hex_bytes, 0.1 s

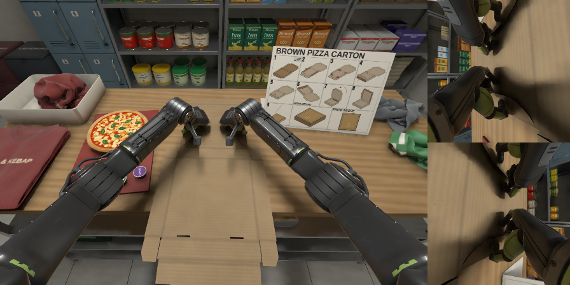R 88 573 567, 37 88 30, -77 12 63, 26, tips 17 18 106, 16 75 107, 6 44 74, -10 40 66, -22 39 59. L -82 572 570, -36 88 31, -80 -11 -59, 26, tips 17 -19 106, 17 -75 108, 6 -44 74, -10 -40 66, -21 -39 60. Base. Head 0 49. Camera 577, 0 75 66, 100 0 0

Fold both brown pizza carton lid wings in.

7D97C58018DB7FB800B588008008008008008008008008008008008008008008007DA83A80A72A7F97FBB69800800800800800800800800800800800800800800800800800800800800
